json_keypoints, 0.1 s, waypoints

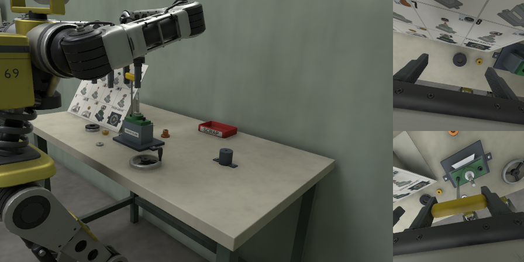R 361 44 219, 0 0 -100, -22 -98 0, 83. L 374 260 186, 0 0 -100, 0 -100 0, 110. Base. Camera -297 -838 388, 72 62 -30, 66 -74 6
{"right": {"points": [360.3, 44.7, 338.8, 372.0, 94.6, 218.6, 349.1, -6.1, 218.9]}, "left": {"points": [373.6, 260.4, 305.6, 374.1, 195.1, 185.8, 373.8, 324.9, 185.3]}, "base": [0.0, 0.0, 0.000]}

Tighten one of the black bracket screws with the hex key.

{"right": {"points": [359.6, 45.3, 334.8, 401.8, 65.5, 214.8, 317.8, 24.3, 214.8]}, "left": {"points": [374.9, 260.3, 305.1, 374.5, 194.7, 185.4, 374.2, 324.7, 184.8]}, "base": [-0.4, -0.2, 0.000]}
